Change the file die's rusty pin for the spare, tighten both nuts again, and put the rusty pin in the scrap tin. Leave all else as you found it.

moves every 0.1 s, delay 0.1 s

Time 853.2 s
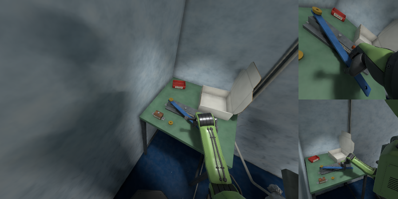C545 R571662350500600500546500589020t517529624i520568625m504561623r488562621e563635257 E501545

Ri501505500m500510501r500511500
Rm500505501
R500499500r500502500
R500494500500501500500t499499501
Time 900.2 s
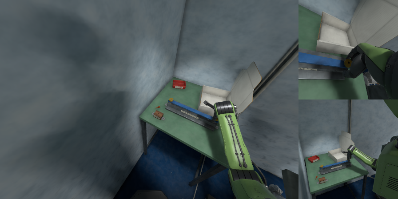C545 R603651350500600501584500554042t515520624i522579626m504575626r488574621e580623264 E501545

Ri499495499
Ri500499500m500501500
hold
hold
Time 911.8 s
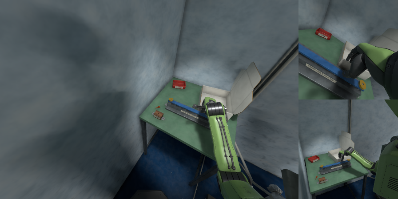C545 R583642369508596527545472585038t515520624i521573625m504573625r488574622e570629266 E501545

R466501524509488498500
R465500524502491500500
R465499526494494502500
R465499526489495503500
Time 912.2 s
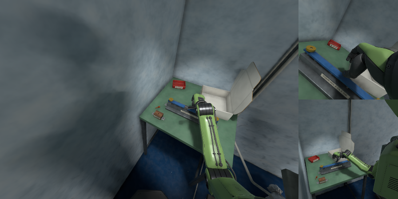C545 R569642380505593538530463588038t515520624i521573625m504573625r488574622e560631270 E501545

R466500526487494503500
R467500525487493502500
R469500524487492501500
R473501521487492500500
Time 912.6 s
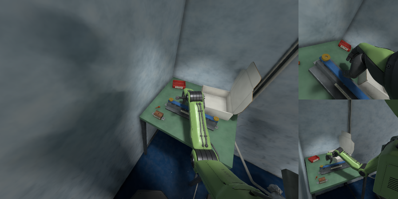C545 R555642390499598522523479595038t515520624i521573625m504573625r488574622e549623286 E501545

R478502518487493500500
R483502514489493499500
R487502510492493498500
R493501505
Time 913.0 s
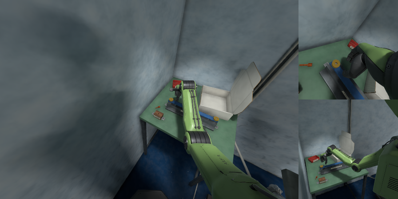C545 R546643397498600504513496599038t515520624i521573625m504573625r488574622e544612299 E501545

R498500502
R500500500500500500500
hold
hold
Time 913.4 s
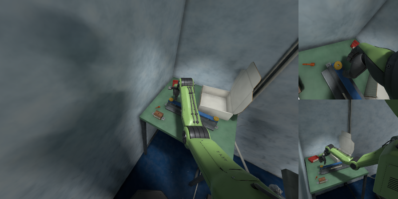C545 R544644398500600500509500600038t515520624i521573625m504573625r488574622e542609302 E501545

hold
R499509499
R499518498500499500500
R499521498
R500515501
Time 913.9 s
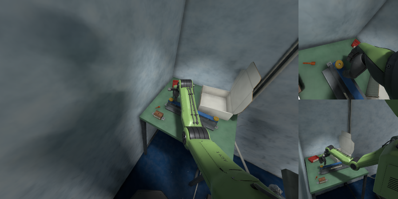C545 R544647398500600500508500600038t515520624i521573625m504573625r488574622e542610301 E501545

R500508508
R498502513500499500500
R484499512500495500500
R468500506500491500500
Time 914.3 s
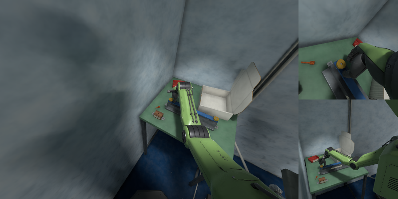C545 R543651400500600500508500600038t515520624i521573625m504573625r488574622e542607303 E501545

R457500500501489500500
R456499496501490500500t507505500
R473499485500493500500t505507500
R494501475500498500500t501502500
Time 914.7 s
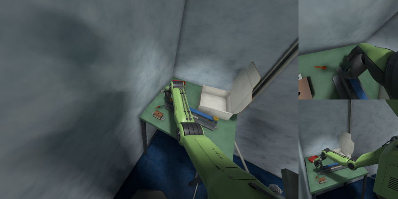C545 R529651401500600500494500600040t514519624i521573625m504573625r488574622e535606304 E501545

R517501480500504500500
R532500493500509500500t499499500
R540500501500511500500
R541501501499512500500r499493499
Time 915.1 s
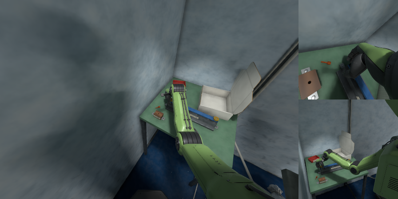C545 R532651395500600501497499600038t515521624i521573625m504575625r488580623e537614298 E501545

R531501511m499494499
R514500522i499495500r500500499
R488499521500497500500r500501500
R468500510500492500500
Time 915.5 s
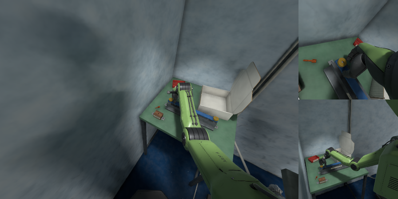C545 R543651400500600500507500600038t515520624i521574625m504573625r487573621e541608303 E501545

R458500500500489500500
R457499496501489500500t507505500
R473500486501493500500t505506500
R493501475t501502500
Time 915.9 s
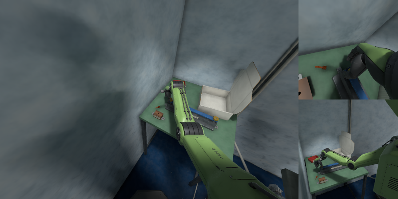C545 R529651401500600500494500600039t514519624i521573626m504573625r487574622e535606304 E501545

R517501480500504500500
R533499493500509500500
R541500501499511500500t499499500
R542502502499511500500r500493499
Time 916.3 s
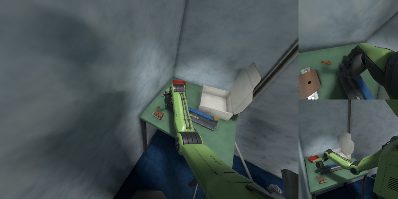C545 R532651395500600501497499600038t515521624i521573626m504575626r488580622e537614298 E501545

R531501511500508500500
R514500521500503500500r500499500
R487499521500497500500
R467500512500492500500t500505500
